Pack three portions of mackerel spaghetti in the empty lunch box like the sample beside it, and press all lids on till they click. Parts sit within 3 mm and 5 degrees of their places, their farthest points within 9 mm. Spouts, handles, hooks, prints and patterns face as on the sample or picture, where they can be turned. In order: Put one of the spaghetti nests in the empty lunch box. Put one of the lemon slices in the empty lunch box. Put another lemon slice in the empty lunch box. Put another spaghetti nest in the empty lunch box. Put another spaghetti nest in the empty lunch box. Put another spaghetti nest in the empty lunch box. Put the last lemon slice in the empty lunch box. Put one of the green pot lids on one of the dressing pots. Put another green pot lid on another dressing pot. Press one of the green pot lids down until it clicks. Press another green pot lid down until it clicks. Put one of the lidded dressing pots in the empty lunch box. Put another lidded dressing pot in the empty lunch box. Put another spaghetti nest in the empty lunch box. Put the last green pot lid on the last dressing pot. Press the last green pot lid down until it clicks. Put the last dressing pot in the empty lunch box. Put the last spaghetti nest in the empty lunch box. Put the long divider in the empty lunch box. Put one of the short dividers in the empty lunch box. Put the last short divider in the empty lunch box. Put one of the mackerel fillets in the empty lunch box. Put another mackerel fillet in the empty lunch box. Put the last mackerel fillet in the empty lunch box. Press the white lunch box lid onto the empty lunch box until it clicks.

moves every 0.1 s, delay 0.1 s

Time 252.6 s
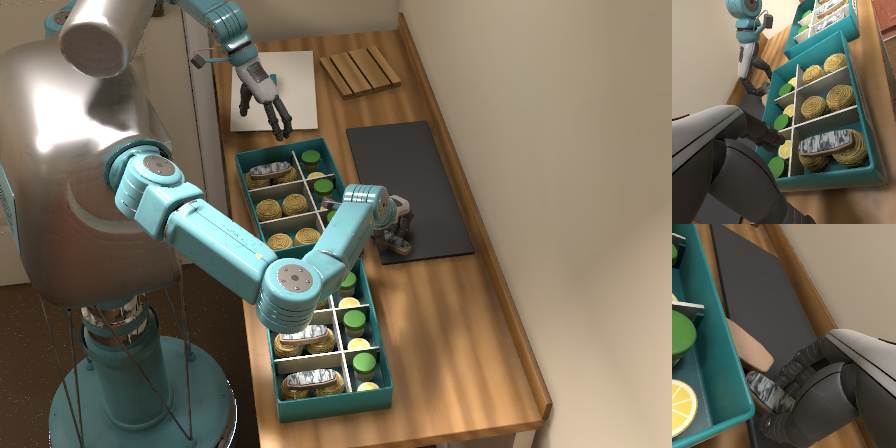C544 R530831580502600502560497580027t515527624i521568625m504569625e484774494 L464809642500600500426500567096t515511623i521397625m504395625e401766715

R500477500
R500478500e500490497
R500486500
hold
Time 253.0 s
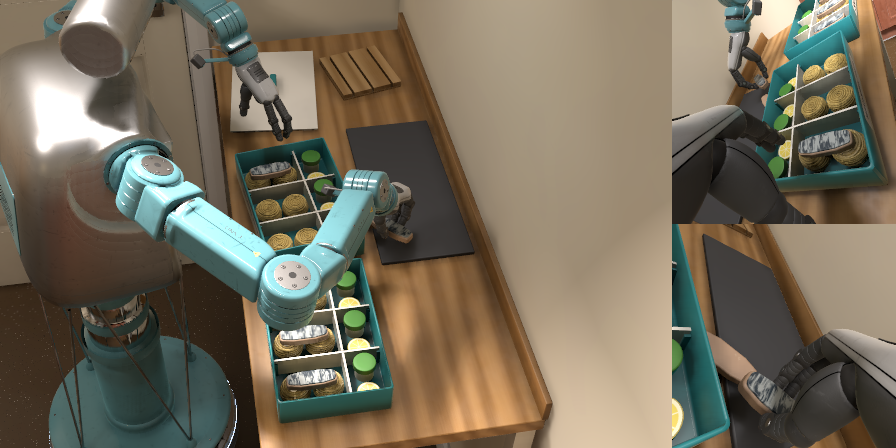C544 R530822580503600503560496580026t515527624i521567625m504568625e484771493 L464809642500600500426500567096t515511623i521397625m504395625e401766715

hold
R497495504501505500500 L497500505500497500500
R493490509501510500500 L494500511500495500500
R488490517500517500500 L491500518500492500500
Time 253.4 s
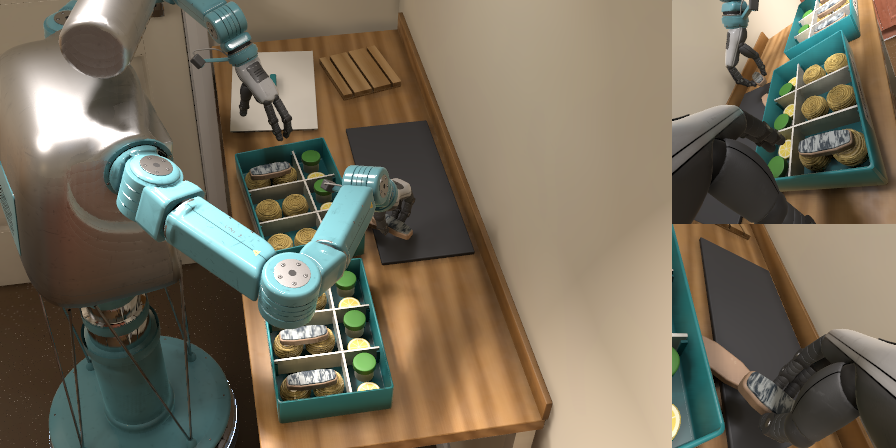C544 R529820580502600503562496578026t515527624i521567625m504568625e485770493 L463809643500600500425500566096t515511623i521397625m504395625e401766716

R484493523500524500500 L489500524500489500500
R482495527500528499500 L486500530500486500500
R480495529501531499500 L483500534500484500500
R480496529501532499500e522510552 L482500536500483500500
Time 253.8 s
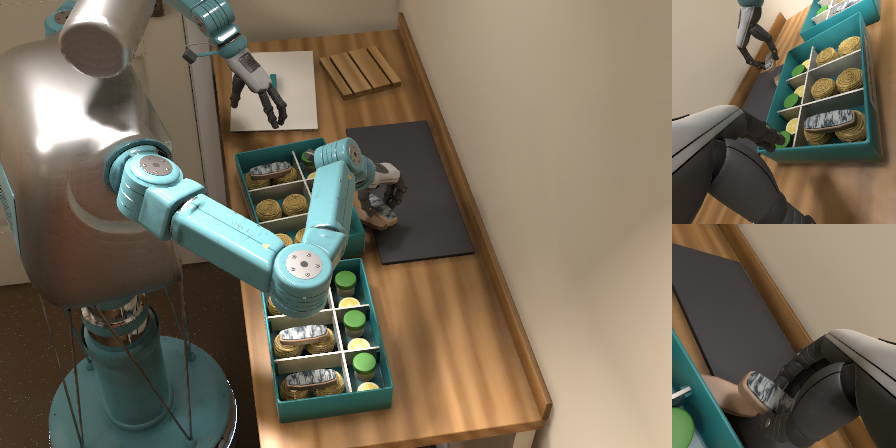C544 R523817589504600502584496555026t515527624i521567625m504568625e490773502 L459809652500600500415501553096t515511623i521397625m504395625e389766720

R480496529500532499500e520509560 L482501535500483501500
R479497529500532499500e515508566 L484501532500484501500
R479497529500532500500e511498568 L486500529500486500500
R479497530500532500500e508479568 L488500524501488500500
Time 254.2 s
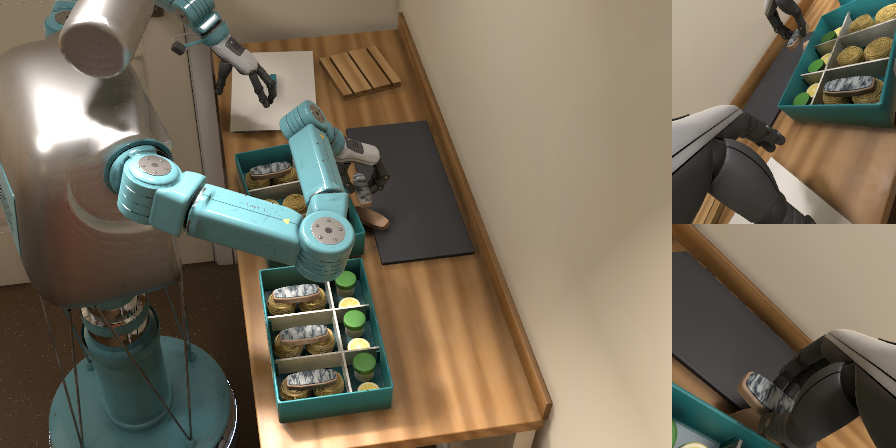C544 R514815602506600501599494511026t515526624i521567625m504568625e498777526 L451809667500600499405500531096t515511623i521397625m504395625e372765722

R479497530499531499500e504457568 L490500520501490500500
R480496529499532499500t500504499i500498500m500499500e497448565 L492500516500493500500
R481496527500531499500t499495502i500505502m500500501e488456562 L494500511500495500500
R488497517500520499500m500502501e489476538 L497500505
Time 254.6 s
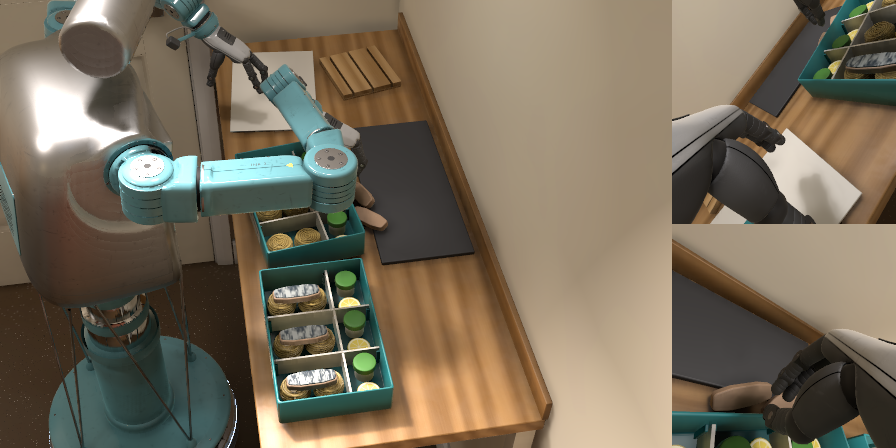C544 R505814614507600497593493465013t516535622i521561623m504565624e499763555 L447809676500600500401500516096t515511623i521397625m504395625e362763722

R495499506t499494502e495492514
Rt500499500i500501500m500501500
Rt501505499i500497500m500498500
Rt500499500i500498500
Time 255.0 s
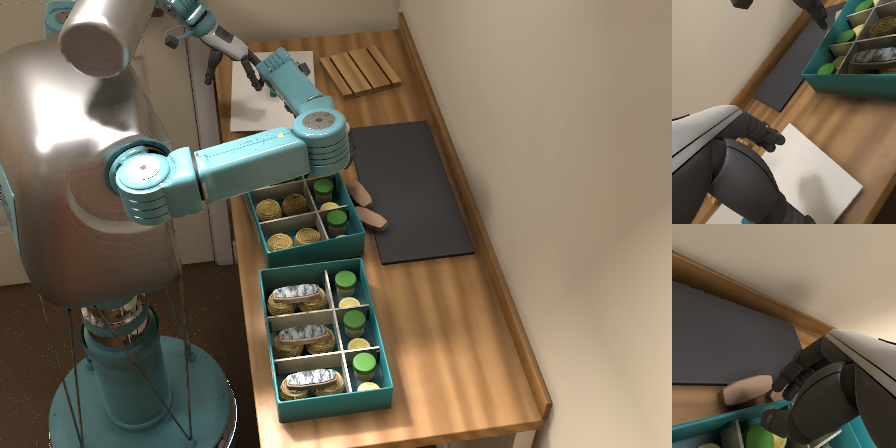C544 R502813618507600496585492449021t515530624i521566625m504567625e496756565 L446809677500600500401500514096t515511623i521397625m504395625e361763721

R501500499500498500500t500502500i500499500m499500500
R504501495500493500500t500500501i500499500m500498500e503493490
R507502491500487501500t500502500i500496500m500496500e505490482
R511503486500480501500t500503500e508491468 L500500500
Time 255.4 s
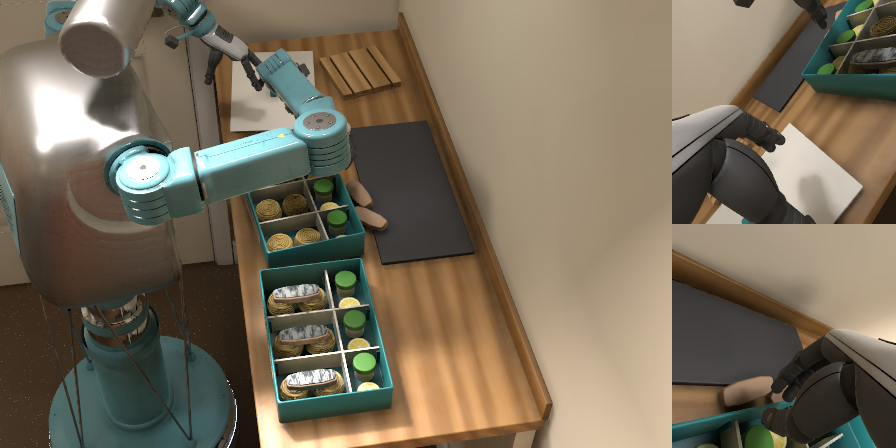C544 R503813618507600496588492453018t515532624i521564625m504565625e497755563 L446809678500600500401500514096t515511623i521397625m504395625e361763721

R515504482501474502500t500503500i500496500m500496500e509493455
R517504480501470502500t500501500i500499500m500498500
R517505479500468502500t500502500i500498500
R517505480500468502500t500501500m500498500
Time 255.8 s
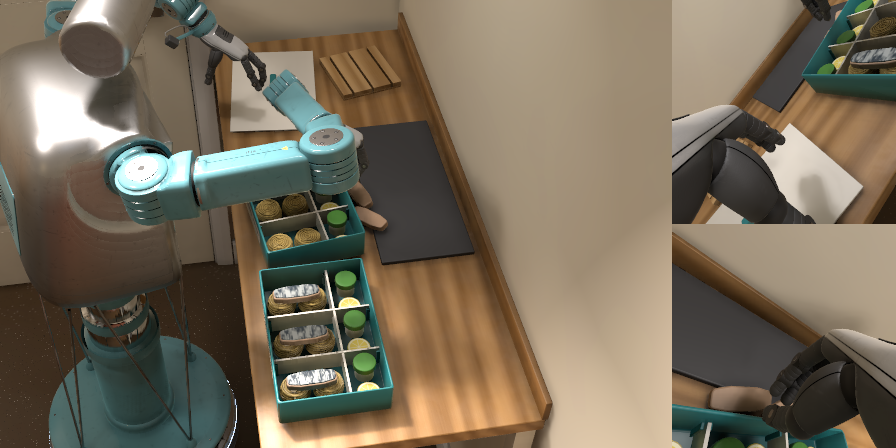C544 R509815611506600499599494487010t515535624i521560625m504560625e500752546 L446809678500600500401500514096t515511623i521397625m504395625e361763721

R518504480500468502500m500499500
R518505479500468502500t500499500i501500500m500500501e490499445
R517505480500469502500t500501500i500499500m500501500e488501452
R515505482499471501500t500505498i500497499m500499499e488502460
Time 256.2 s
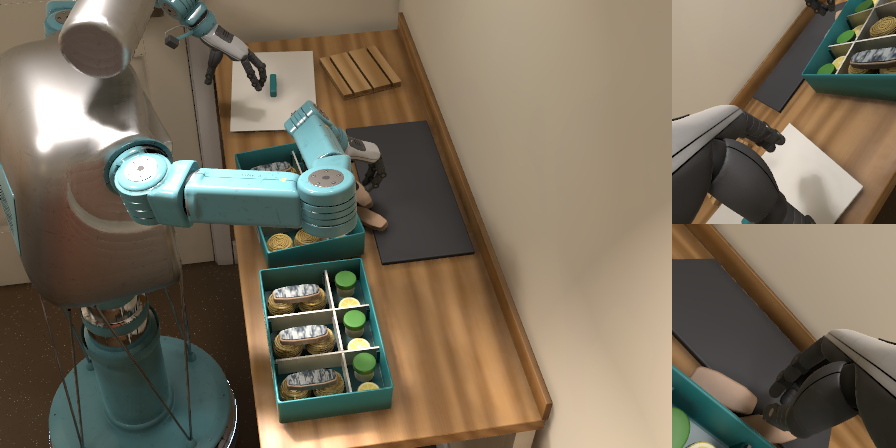C544 R516817602503600501594497534008t516536624i521558625m504559625e499752522 L446809678500600500401500514096t515511623i521397625m504395625e361763721

R514507484499473501500t500509497i499495498m500497498
R513509487499478501500t500498500i500501500m500501500
R509513489499483501500t500499500i500501500m500500501
R506515493500489501500t500501500i500499500m500499500
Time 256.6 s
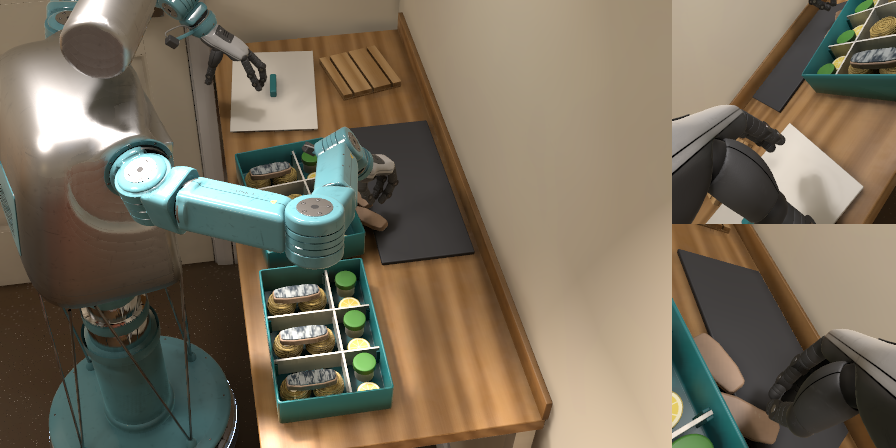C544 R522820595501600500574500567001t516541622i521555624m504558624e494754508 L446809678500600500401500514096t515511623i521397625m504395625e361763721

R503514496500495500500t501507498i500495499
R501509499500498500500m500498499
hold
Rt499493502i500504501m500502501
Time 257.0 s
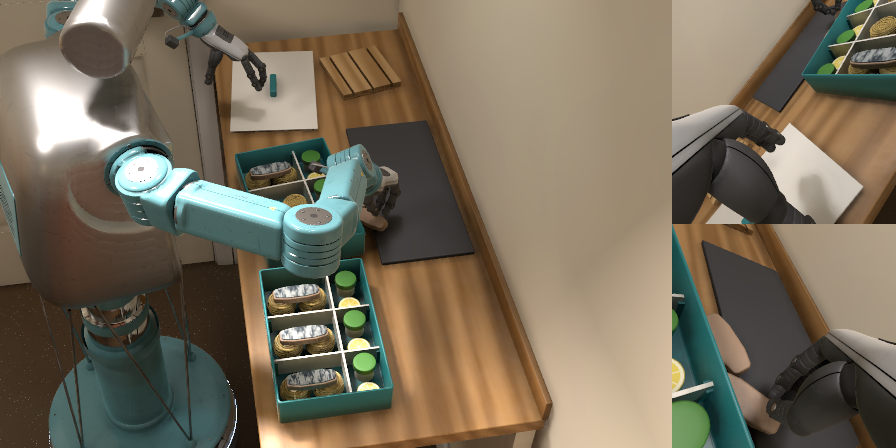C544 R524825593500600500566500575000t516542622i521554624m504557624e493756506 L446809678500600500401500514096t515511623i521397625m504395625e361763721

Rm500501501
Rt499494502
R499502500
R499505500
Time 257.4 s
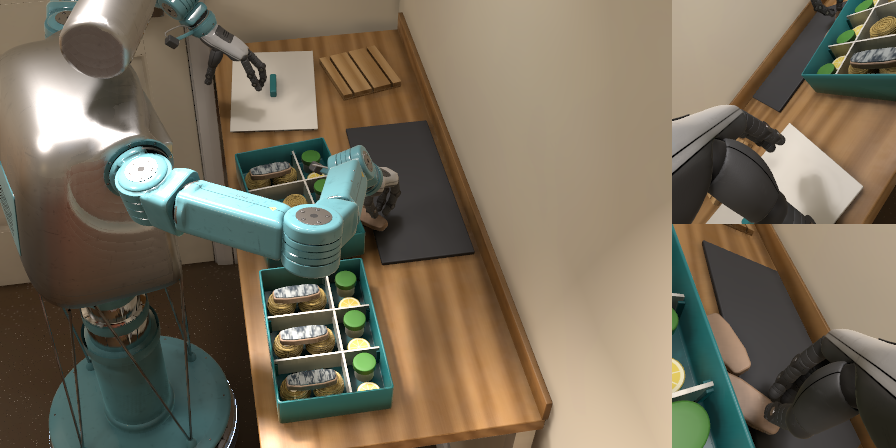C544 R524825593500600500566500575006t515537624i521557625m504558625e493756506 L446809678500600500401500514096t515511623i521397625m504395625e361763721

R500506500
R501506500
R500506500
R500506500
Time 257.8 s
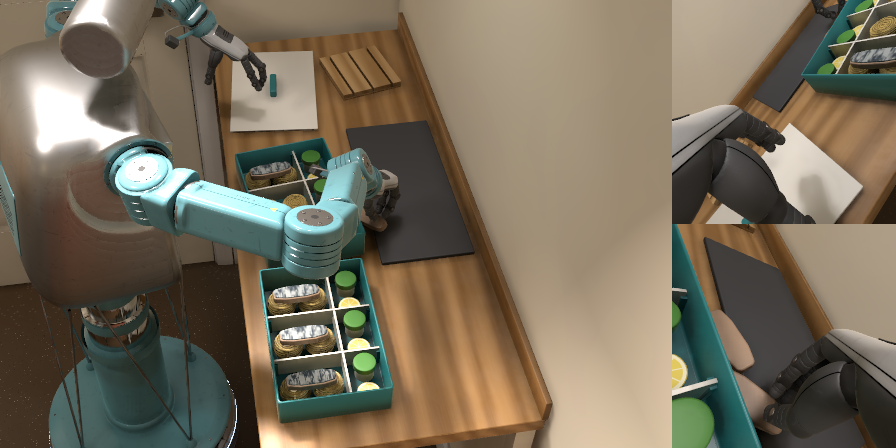C544 R524828593500600500566500575007t515536624i521558625m504558625e494757506 L446809678500600500401500514096t515511623i521397625m504395625e361763721

R500505500
R500500500
Ri500500501
hold
